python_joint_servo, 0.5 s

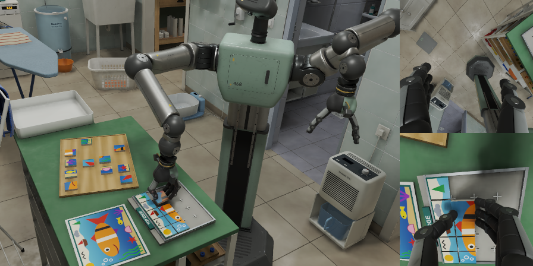R joints 99 34 -121 92 -70 6 11, 543 -257 53, -5 -11 -99, -71 70 -4, 33, tips 0 -26 145, 23 24 147, 0 24 147, -23 24 146. L joints -19 139 37 113 -75 44 -126, 453 305 381, 0 0 -100, 0 -100 0, 126, tips 0 76 145, 23 -74 147, 0 -74 147, -23 -74 147. Torso joints 815. Base. Camera 1637 46 1003, -85 -14 -51, -20 98 7
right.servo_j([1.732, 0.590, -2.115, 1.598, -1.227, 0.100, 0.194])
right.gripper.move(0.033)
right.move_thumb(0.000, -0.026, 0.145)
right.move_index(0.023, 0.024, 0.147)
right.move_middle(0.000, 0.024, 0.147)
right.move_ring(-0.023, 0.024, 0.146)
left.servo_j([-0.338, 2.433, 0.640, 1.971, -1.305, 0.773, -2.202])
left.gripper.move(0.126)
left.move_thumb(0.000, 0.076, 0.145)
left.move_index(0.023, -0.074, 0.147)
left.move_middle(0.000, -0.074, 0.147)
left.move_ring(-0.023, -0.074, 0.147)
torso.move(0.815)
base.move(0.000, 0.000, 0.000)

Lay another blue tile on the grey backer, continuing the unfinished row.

right.servo_j([1.703, 0.575, -2.120, 1.570, -1.208, 0.082, 0.195])
right.gripper.move(0.018)
right.move_thumb(0.000, -0.012, 0.140)
right.move_index(0.023, 0.017, 0.145)
right.move_middle(0.000, 0.017, 0.145)
right.move_ring(-0.023, 0.019, 0.145)
